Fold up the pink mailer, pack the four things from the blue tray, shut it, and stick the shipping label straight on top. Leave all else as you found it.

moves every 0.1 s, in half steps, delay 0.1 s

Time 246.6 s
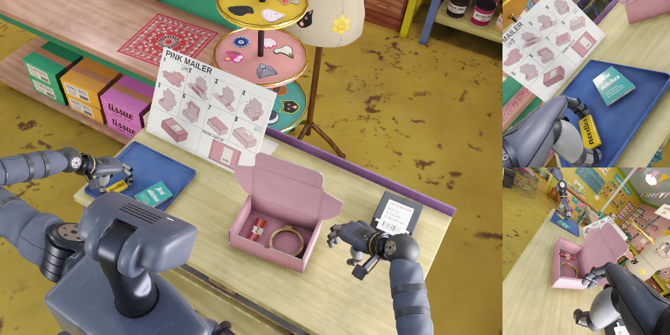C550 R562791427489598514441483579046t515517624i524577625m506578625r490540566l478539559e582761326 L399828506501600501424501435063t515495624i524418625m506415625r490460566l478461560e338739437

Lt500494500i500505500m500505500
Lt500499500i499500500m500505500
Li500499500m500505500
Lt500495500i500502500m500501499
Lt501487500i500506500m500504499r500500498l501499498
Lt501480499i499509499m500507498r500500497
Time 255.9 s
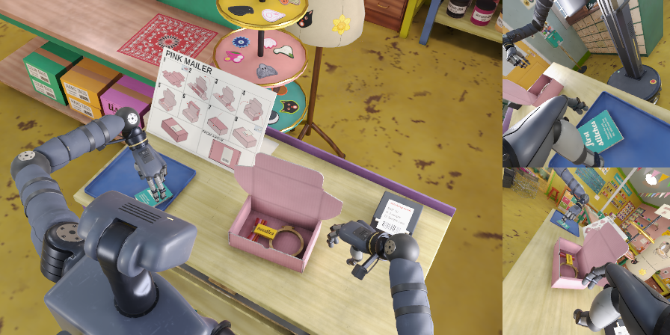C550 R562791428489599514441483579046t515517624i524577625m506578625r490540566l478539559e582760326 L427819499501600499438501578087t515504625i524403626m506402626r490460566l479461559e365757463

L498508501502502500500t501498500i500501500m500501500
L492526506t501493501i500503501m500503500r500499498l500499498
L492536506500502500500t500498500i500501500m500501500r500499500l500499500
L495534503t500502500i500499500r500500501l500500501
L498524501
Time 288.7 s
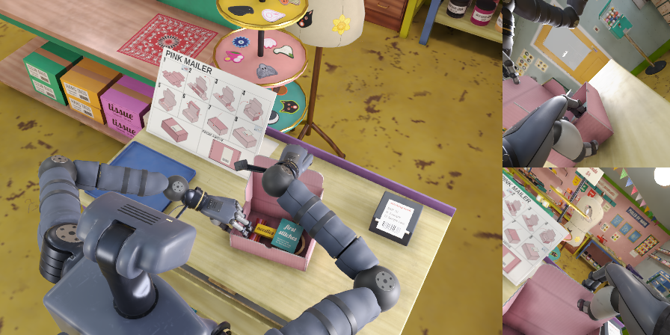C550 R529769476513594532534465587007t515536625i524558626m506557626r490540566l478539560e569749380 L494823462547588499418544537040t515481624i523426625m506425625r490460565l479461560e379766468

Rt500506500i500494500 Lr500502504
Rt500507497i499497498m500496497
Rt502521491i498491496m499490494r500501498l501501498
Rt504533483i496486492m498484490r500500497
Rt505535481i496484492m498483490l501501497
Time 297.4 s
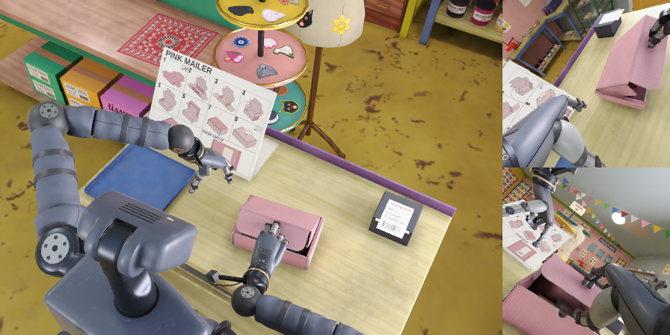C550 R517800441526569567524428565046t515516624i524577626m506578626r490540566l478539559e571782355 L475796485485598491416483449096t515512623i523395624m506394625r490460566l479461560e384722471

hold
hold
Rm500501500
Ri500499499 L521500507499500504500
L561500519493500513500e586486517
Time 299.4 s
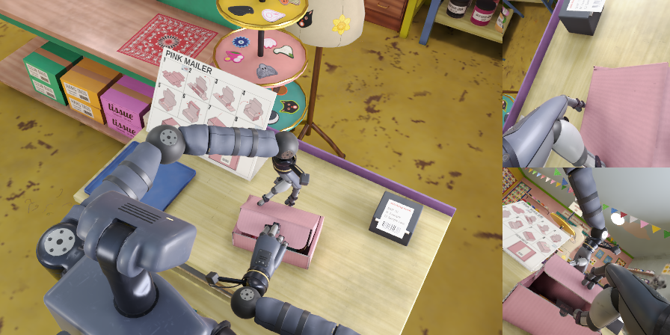C550 R517801440526568568524427564046t515516624i524578626m506576625r490540566l478539559e571783354 L521808477451583473428444460096t515512623i523393624m506394625r490460566l479461560e452733464

R499524496507500498500i500499499m500501500 Li501502501
R501528504507500496500m500501501 Li502501501
R503530511507500496500 L498500500498498500500
R505530514509500496500e493508502 L499502498500496498500
R504534516511500497500e493510504 L499506496501492496500i501502501
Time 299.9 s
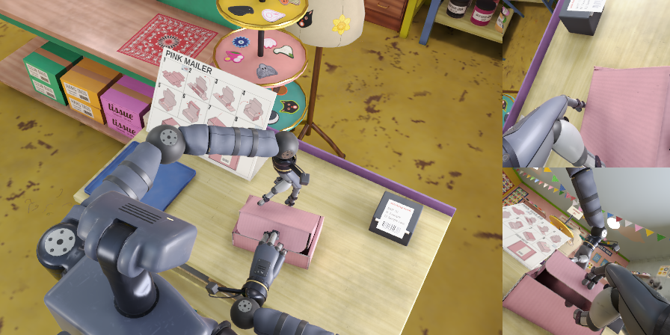C550 R517807439528563573522422559046t515516624i524578625m506577625r490540566l478539559e569787351 L522808477451583472428444459096t515512623i524394624m506394625r490460566l479461560e452733465

R506530516509500496500 L500508494503490495500
R507518514 L498510493504490493500
R505510512i500500501 L498512493504488493500
R504514509 L498514493506488493500
R501518504i500501501 L496516493506490491500e479498511
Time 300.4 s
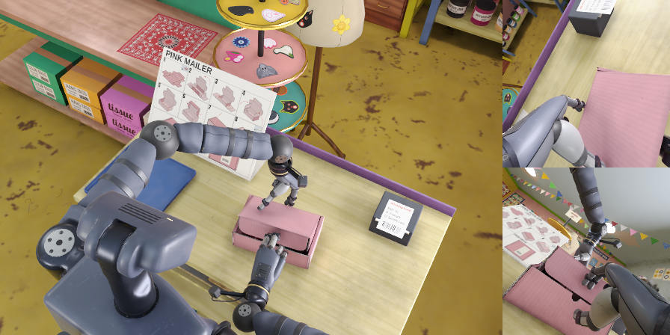C550 R518812442529557577520418554045t515516624i524576625m506577626r490540566l478539559e567788351 L522809476459587471429450450096t515512623i523394624m506394625r490460566l479461560e448731466

R500516498 L496516493507492489500e478504513
R500512498i500502500 L496516493507494489500e479504511
R500508498i500503500m500502500 L496518493508494492500t502499501
Ri500505500 L496516493506496493500
L496512493503500495500t503498501
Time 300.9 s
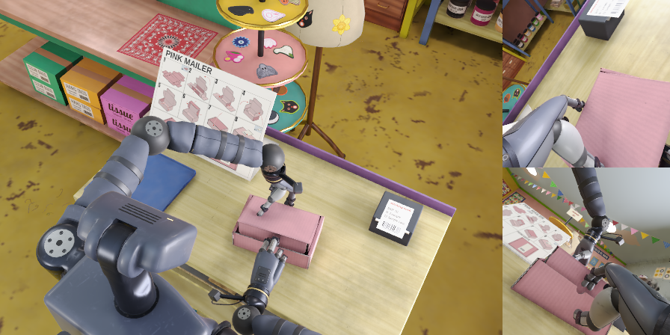C550 R517817442529558576520418554043t515516624i523574625m506575625r490540566l478539559e567790351 L521812475470592475429460441096t513514622i524394624m506394625r490460566l479461560e443731469

Ri501506501m500504500 L497510495t504498501
Ri501507501m500505500 Lt504498501
Rm500505501 Lt504497501
Ri501508501m500505501 Lt504497501
R501496504t500503500i501502501m500501501 Lt505497501
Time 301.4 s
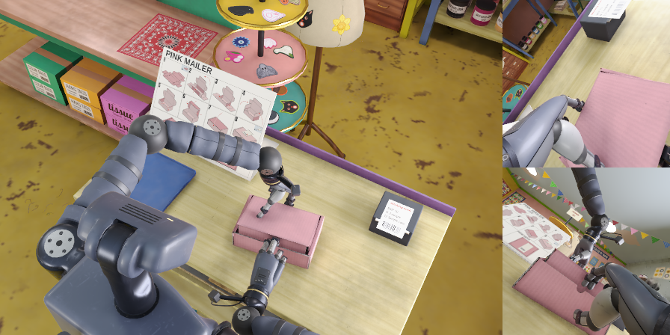C550 R517817441529558576520418554044t515516624i523575625m506576625r490540566l478539559e567790351 L521813475472593476428463441096t513513623i524394624m506394625r490460566l479461560e442730469

R500492494t500511500i501497500m500491501 L497512495503498497500
R499488479i501495500m500490501 L496516491506496493500t505497501
R529484468502502500500t500504500i500495500m500495500e522476468 L496518493508498492500
R568480465t500503500i500495500m500496500e540454446 L495516497511500490500
R593480465502504499500t500503499i499498499m500497499e546444429 L496516499511502488500t501496501
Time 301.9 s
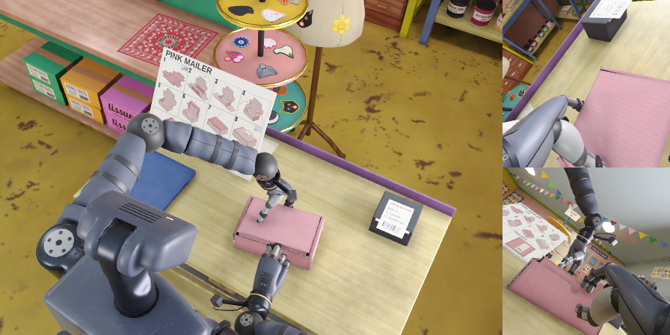C550 R524814435530557577520418553028t515525624i524569625m506569626r490540566l478539559e571785343 L521815474478595480427470438096t518513623i525394624m506394625r490460566l479461560e440729470

R597484464502504499500t500501500i500498500m500498500e538444423 L496518501511502488500i499502501
R598486469504504499500t500503499i500497500m500498499r500500499e531442425 L496514499508502492500t500495501
R597488473504504499500t500499500i500500501m500501500r501500500e523444432 L496510501503504495500t499495501
R600492486502506499500t500502500i500499500m500498500r500500499 L499506504497500503500t498494501
R601494500t500499501m500501501r500500501 L502496507491496510500i500501500
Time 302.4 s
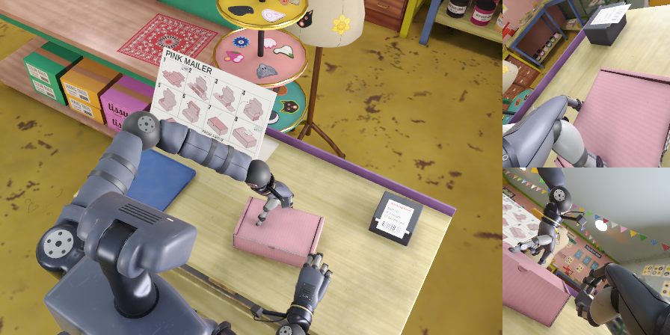C550 R551810428534554577522416550023t515528624i524567626m506566625r490540566l478539559e579770324 L521817474482597484425476438096t519513623i524395624m506394625r490460566l479461560e438729471

R601496517502504499500r499500500 L504482507495508505500t497495500
R599496527502506499500m500501500 L503468505501522496500t498500500i500499500
R595494534502506499500e507480506 L501458504505528489500t499503500i500496499
R594494536502504499500e507482514 L499454504505530487500t499504500
R593500542502504499500r501500500 L499454504505532487500t500502500i500498499
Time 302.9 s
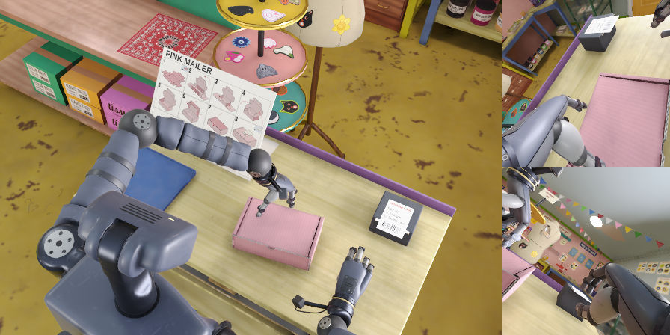C550 R576809434537553577523415548024t515527625i524566625m506566625r489540566l478539559e581765321 L521810475481597487416477450096t515511623i523396625m506394625r490460566l479461560e435728471

R592506545502504499500 L499456504505530487500t500501500
R581516557502506499500 L498460500503530486500e465492508
R564526565502506499500 L495466497503530486500e463494507
R535522548502504499500 L493470494505530487500
R512510519 L491474494505530489500
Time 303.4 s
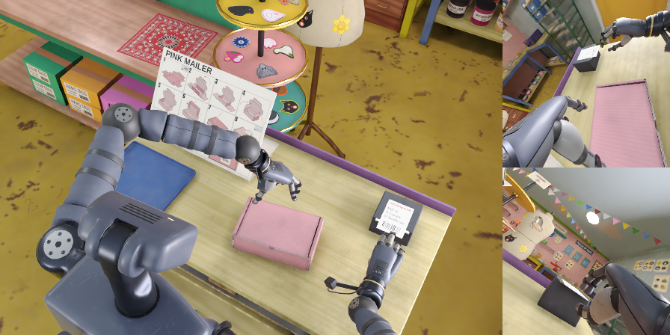C550 R597813448540550576523414545024t515527625i524566625m506566625r490540566l478539559e581767332 L521799476491600495403490476096t515512623i523398626m506394625r490460566l479461560e426725474

L489478487503530488500
L488480483503530488500
L491486487502520490500
L497496495501508496500
hold
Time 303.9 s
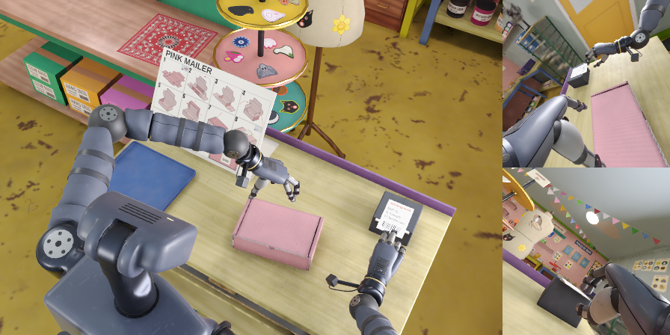C550 R598813449541550576523413544024t515527625i524566625m506566625r490540566l478539559e580768334 L519794473501600500400501499096t515512623i523398626m506394625r490460566l479461560e417728476

R500500500
hold
hold
R498498500
R497500497
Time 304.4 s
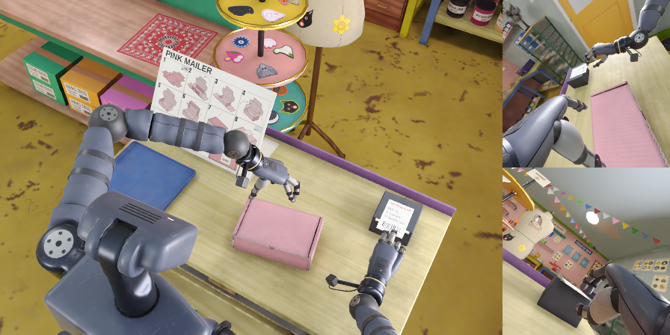C550 R598813449541550576523413544024t515527625i524566625m506566625r490540566l478539559e580768334 L519794473500600500400500499096t515512623i523398626m506394625r490460566l479461560e417728476

R497500497
hold
hold
R512500526 L475502517t500493502i501500500m500502500
R523500549e495504544 L455504532t500484502i501508500m500511500
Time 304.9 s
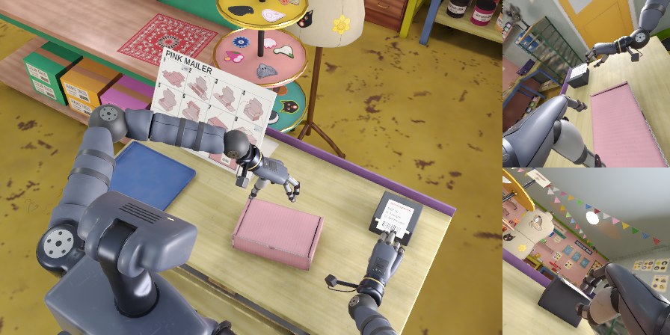C550 R598814449541550576523413544024t515527625i524566625m506566625r490540566l478539559e580768334 L519794473500600500400500499096t515512623i523398626m506394625r490460566l479461560e417728476

R521498548e496502542 L444506542i500509500m500512500
R515498532e497502530 L447506538t500489500i500508499m500512500
R509500515 L468504521t500492499i500508499m500512500
R503498503 L491500504t500491500i500510500m500512500
Lt500489500i500511500m500512500
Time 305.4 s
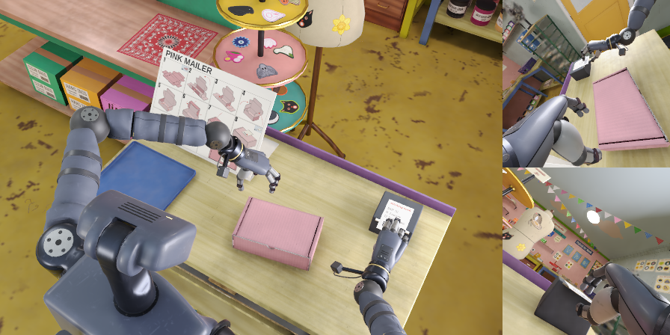C550 R602813459541550576523413544024t515527625i524566625m506566625r490540566l478539559e579769343 L507795481500600500400500499067t515493625i524412625m506411625r490460566l479461560e405731476

Lt500489500i500511500m500512500
Rt500504500i500497500m500496500 Lt500498500i500501500m500501500r500500499
Rt500506500i500495500m500495500 Li500502500m500502500
Ri500495500m500495500 Lt500497500i500506500m500505500
Rt500505500i500495500m500495500 Lt500496500i500505500m500505500
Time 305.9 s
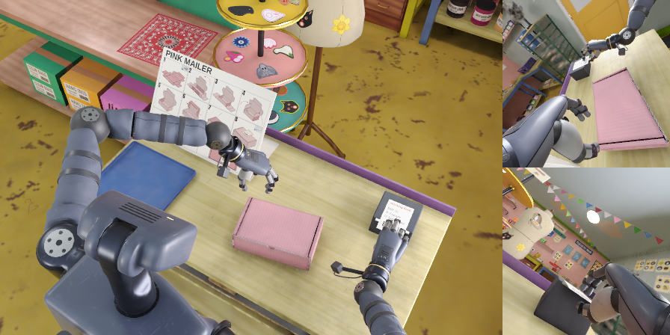C550 R602813459541550576523413544016t515531625i524562625m506562625r490540566l478539559e579769343 L507795481500600500400500499049t515485625i524421626m506421625r490460566l479461560e405731476

Rt500505500i500495500m500495500 Lt500495500i500506500m500505500
Rt500505500i500495500m500495500 Lt500495500i500506500m500505500
Rt500505500i500495500m500495500 Lt500495500i500506500m500505500
R500500500t500505500i500495500m500495500 Lt500495500i500506500m500505500
Rt500506500i500497500m500497500 L500500500t500494500i500506500m500505500
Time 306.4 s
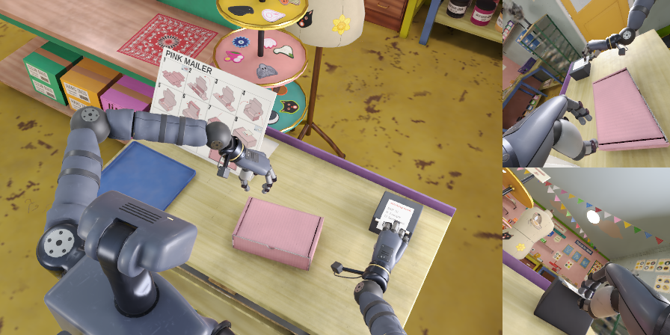C550 R602813459541550576523413544004t515537625i524556626m506556626r490540566l478539559e579769343 L507795481500600500400500499032t515478625i524431626m506430625r490460566l479461560e405731476

Rt500508497i499496498m500496498 Lt500494500i500506500m500505500
Rt501515494i498492497m499493496r500500497l501500498 Lt500494500i500506500m500505500
Rt502521490i497488495m499489493 Lt500494500i500506500m500505500
Rt502518492m499489494l501500497 Lt500494500i500506500m500505500
Rr500500497 Lt500494500i500507500m500506500
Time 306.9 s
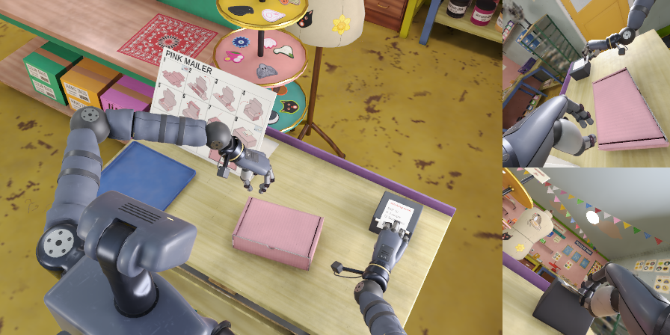C550 R602813459541549576523413544000t515542623i524555626m506555625r491540564l479539558e579769343 L507795481500600500400500499015t515469625i524440626m506438626r490460566l479461560e405731476

Rt502516493i497489495l500500498 Lt500494500i500507500m500506500
Rr500500497l500500498 Lt500494499i500506499m500506499
Rr500500497l500500498 Lt500494499m500506499
Rl500501498 Lt499494500m500505500
Rr499501497l500501498
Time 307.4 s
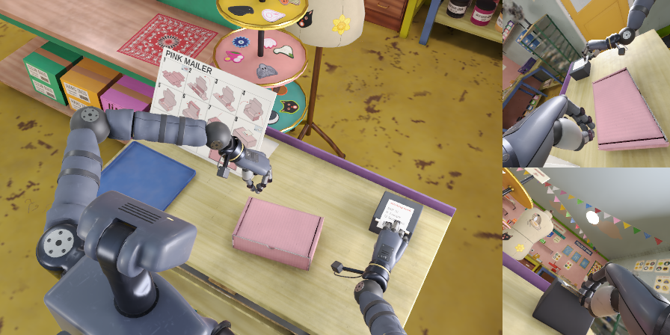C550 R602813459541549577523413544000t515543623i523554625m506555625r491540559l479540554e579769343 L507795481500600500400500499000t515460624i524449625m506448625r490460566l479461560e405731476

Lt500495498i499503499m500502499
Rl500501498 L500502500t501487495i498507498m500506497r500500498l500500498
Lt502485493i498508497m500507496r500500497l501500497
Rr500501499 Lt501494498i499503499m500503499
Lt500498499i499502499m500501499r500500497l501499497
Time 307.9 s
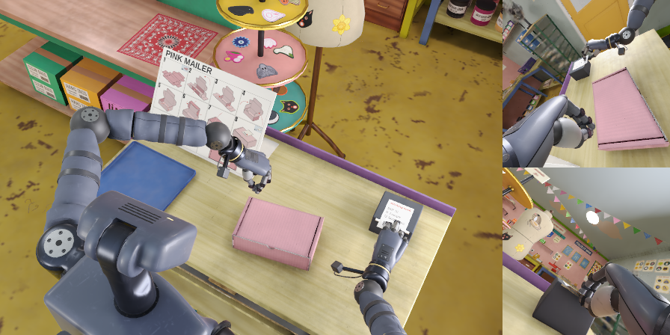C550 R602813459541549577523413544000t515543623i523554625m506555625r490541557l478541552e579769343 L507796481500600500400500499000t515457624i524450625m506450625r490460563l479461557e405731477

L502502500r500500497l500500498
Rm500489494r500502499 Lm500501499l500500498
R500504498 Lr499499499l500500499
R500498498 L500502500
R499490498
R494470490
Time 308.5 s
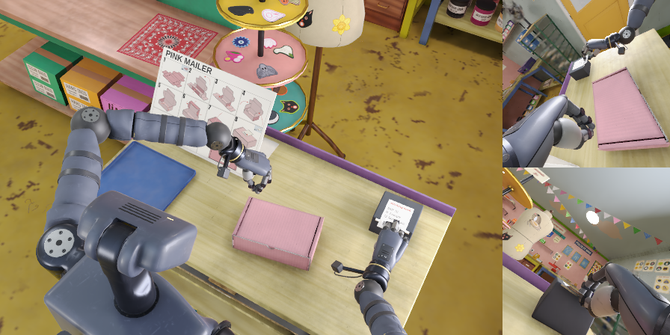C550 R602812459541550576523413544000t515543623i523554625m507554625r490543556l478541551e579769342 L507796481500600500400500499000t515458624i523450625m506449625r490459560l479460554e406731477

R489448479
R483428467t501514494m498491495 L499498496
R476422463e514456452 L499500498
R450444471500498500500
R418470484500494500500
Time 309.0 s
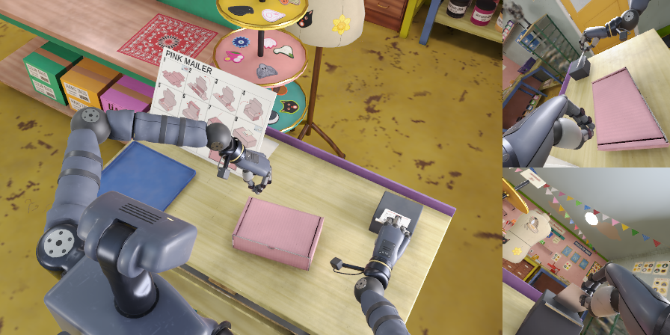C550 R599798453541550576523413544000t515543623i523554625m506553624r490543556l478541551e582761333 L507796481500600500400500499000t515458624i523450625m506449625r490459560l479460554e406731477

R402484488500494500500
R400484488500494500500
R400484489500494500500e500504510
R401486494500494500500e499506520
R401490502500494500500e498510533
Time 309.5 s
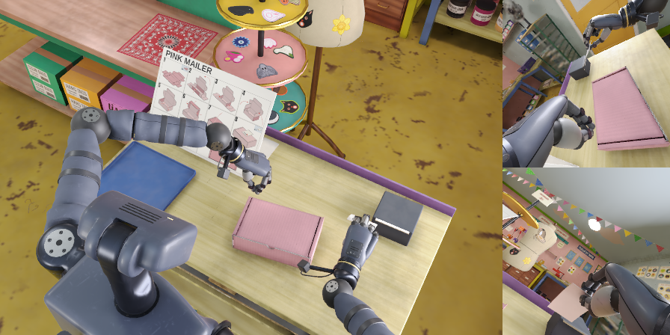C550 R573792449537550578521414546000t515543623i523554625m506553624r490543556l478541551e582761331 L507797481500600500400500499000t515458624i523450625m506449625r490459560l479460554e406731477

R399494510500494500500 L500500500
R401498519500492500500
R402502523500492500500e484528566
R403502525500494500500e478530573
R403502527500494500500e471534575
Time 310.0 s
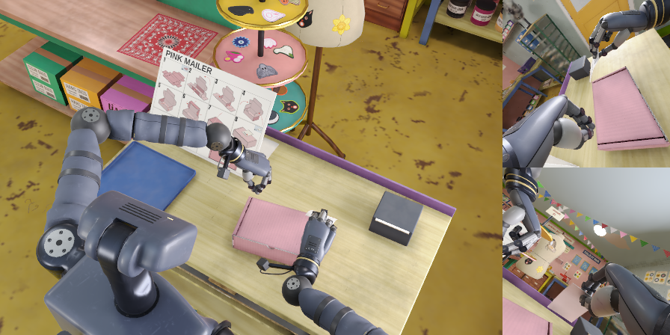C550 R546791452533550580518414547000t515543623i523554625m506553624r490543556l478541551e580767344 L507796481500600500400500499000t515458624i523450625m506449625r490459560l479460554e406731477

R401504527500494500500e465534576
R405504524500494500500e462532571
R440502516e474520545
R480500505
hold
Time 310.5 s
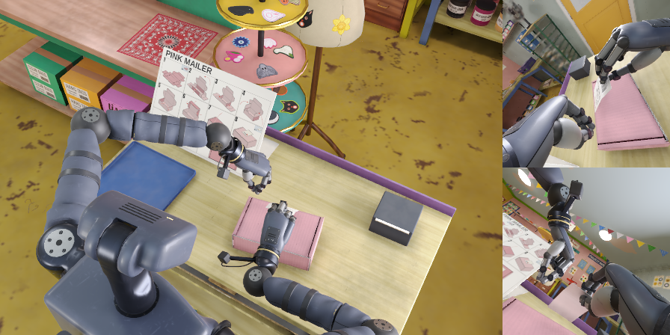C550 R522791458529550581516414548000t515543623i523554625m506553624r490543556l478541551e571775363 L507797481500600500400500499000t515458624i523450625m506449625r490459560l479460554e406731477

hold
R500500500
hold
R500508500
R504524501500502500500t501513494
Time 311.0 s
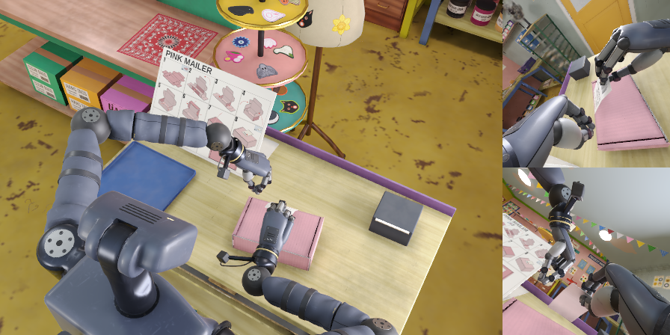C550 R522791458529550582516414548000t515543623i523554625m506553624r490543556l478541551e571775363 L507796481500600500400500499000t515458624i523450625m506449625r490459560l479460554e406731477

R501538494
R495542480e492520492
R490542473e493520488
R492538475e492520490
R492534482e494518492
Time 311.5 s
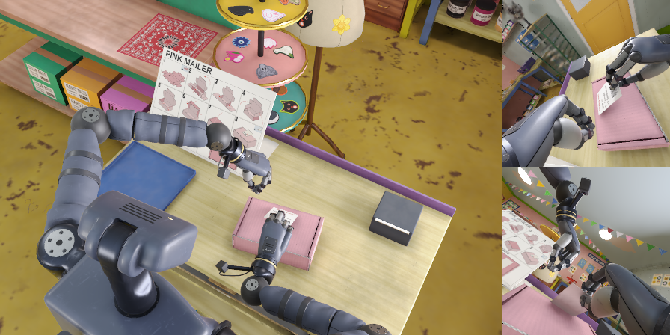C550 R521800455530550581516413547000t515543623i523553625m506553624r490543556l478541551e570780361 L507796481500600500400500499000t515458624i523450625m506449625r490459560l479460554e406731477

R497528489e493514494
R498520493e495510497
hold
hold
hold
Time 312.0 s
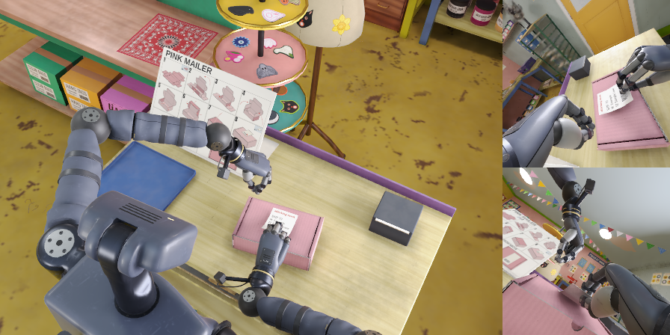C550 R520807452530550581517414547000t515543623i523553625m506553624r490543556l478541551e568783359 L507797481500600500400500499000t515458624i523450625m506449625r490459560l479460554e406731477

R500500500 L524504485e529488499
R498502501 L546508472500500502500e552488498
R498504500500498500500 L556512466
L553516468500498502500
R500500500500498500500 L548526473501498502500
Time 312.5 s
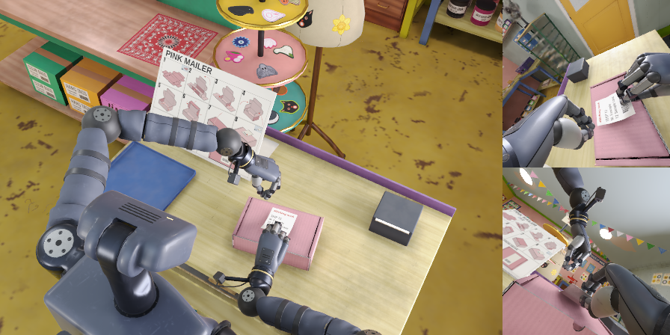C550 R520807452529550581516414548000t515543623i523553625m506553624r490543556l478541551e568783359 L515798477499600499400499499000t515458624i523450625m506449625r490459560l479460554e414730476

L543536478
L531548483500500502500
L521554491e532522496
L509548496
Rt501513496i499490496 L502534499
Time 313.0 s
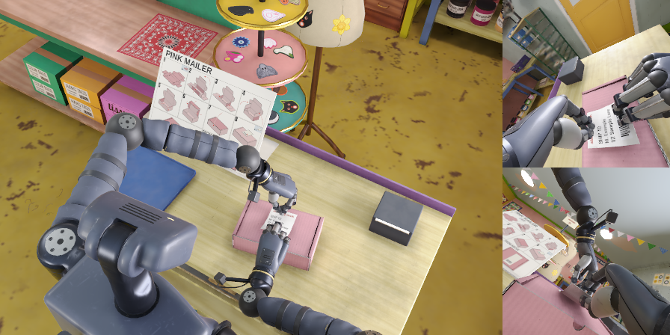C550 R520807452528550582516414548000t515543623i523553625m506553624r490543556l478541551e568783359 L525809471497600499400497498000t515458624i523450625m506449625r490459560l479460554e427735475

R498500500 L500518500
Lt502489496i499504498m499505498
L498516501t503481493i498508497m499508496r500499499
Lt503479491i498509496m499509495r500499498l500499498
Lm499508496r500499497
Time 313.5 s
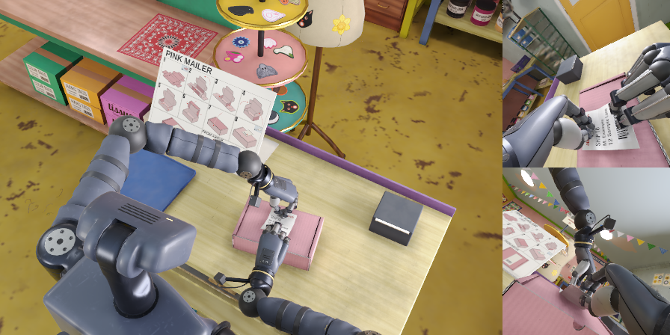C550 R520807452529550582516413548000t515542624i524553625m506553624r490543556l478541551e568783359 L526812471498600500400498498000t515457624i523451625m506451624r490459560l479460554e428736475

Ll500499498
Rt500511496i498493497m500494497 Lr500499498l500499498
Rt500504499i499498499m500498499 Li497508497r500499498
Rt500499500i500501500m500501500
Rt500498500i500502500m500502500
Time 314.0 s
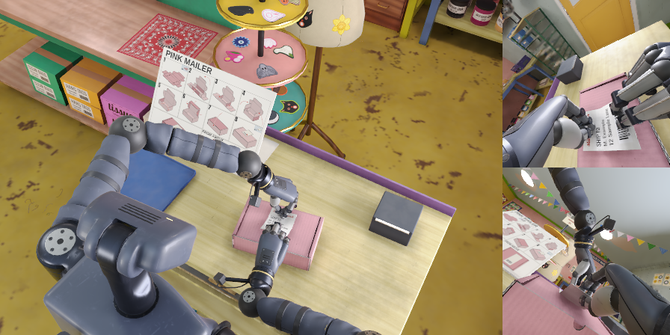C550 R520807452528550582516413548000t515542624i524553625m506553625r490543556l478541551e568783359 L526812471498600500400498498000t515456623i524452624m505452624r490457557l478458551e428736475

Rt500496500i500503500m500503500
Rt500495500i500504500m500504500
Rt500490500i500507500m500507500r500498503l500499502
Rt501489500i500506500m500506500r500498506l501498506
Rt501490500r500499504
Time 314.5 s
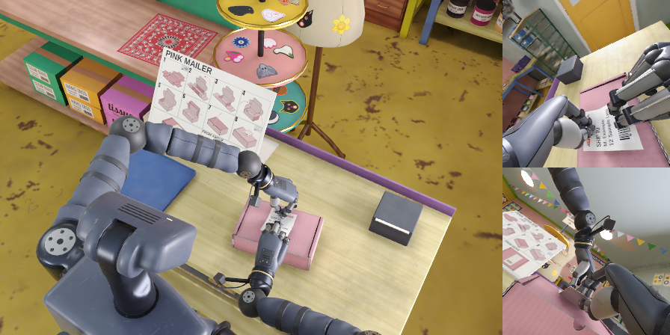C550 R519807452528550582516413548008t515536624i524558625m506558625r490543557l478541552e568783359 L526812471498600500400498498000t514456623i523452625m505452624r490457556l478458551e428736475

Rm500502501r500499502l500499503
Rt500497500i500501500r500500502l500500502
Rt500499500l500500502
Rt500501500r500500502
Rr500500502l500500502
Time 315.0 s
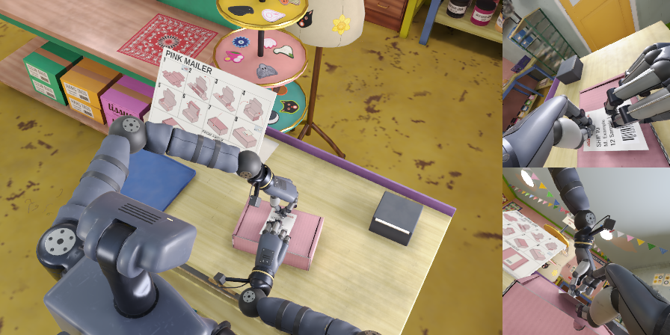C550 R520807452528550582516413548022t515526624i524563625m506563625r490541562l478539558e568783359 L526812471498600500400498498000t514456623i523452625m505452624r490457556l478458551e428736475

Rt500503501r500500502
Rr500500502
Rt500503500l501500500
R503502503t500503500r500499501
hold
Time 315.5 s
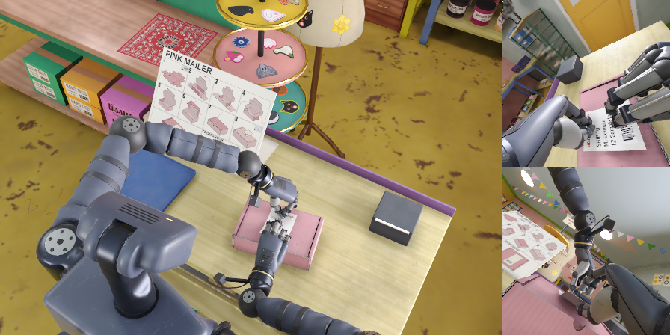C550 R520807452528550582516413548019t515529625i524563625m506563625r490541565l478539560e568783359 L526812471498600500400498498000t514456623i523452625m505452624r490457556l478458551e428736475

R503502503
hold
R501502502
hold
R500502498t499500499
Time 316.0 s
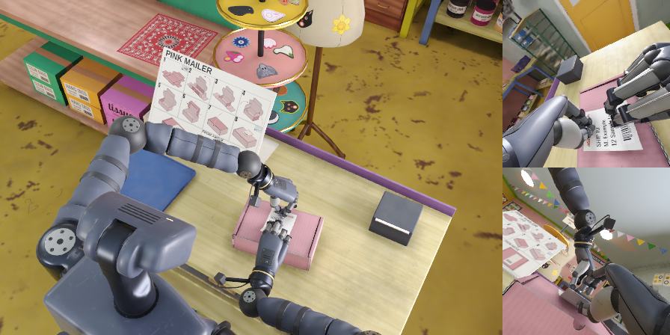C550 R520807452528550582516413548017t516531625i524563625m506563625r490540566l479539559e568783359 L526812471498600500400498498000t514456623i523452625m505452624r490457556l478458551e428736475

R498500493t498500499
R495500486
R494500482
R492500475
R491500471 L497516503501498502500
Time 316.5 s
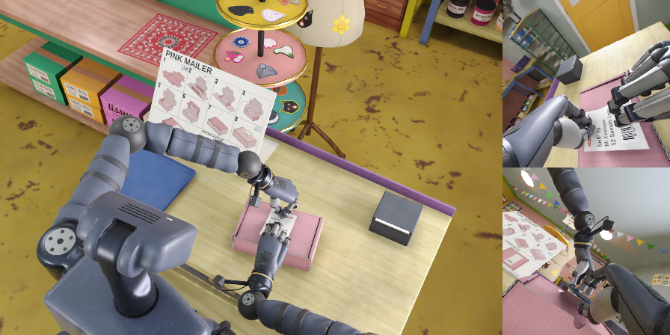C550 R519807450529550582516413547018t514530624i524563625m506563625r490540566l479539559e568784358 L526812471498600499400498498000t514456623i523453624m505452624r490457556l478458551e428736475

R496496460e509498480
R511488449t501500501e519488466
R531482448e529476450 L494506499
R552482455t501499500e536462439 L492490490
R566482465e533454434 L489486477
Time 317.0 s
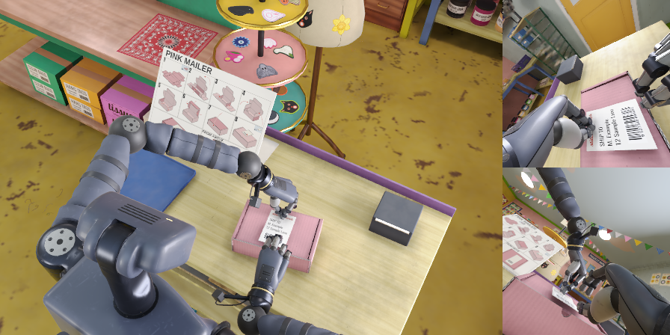C550 R521805438528550582516414548017t514531625i524563625m506563625r490540566l479539559e572782350 L526812471498600500400498497000t514456623i523452625m505452624r490457556l478458551e428736475

R570482468e530450427 L486494464
R570482468e525450426 L488510466
R569484470e520450427 L494518484
R571484472e514450427 L499518498
R571484472e508452426
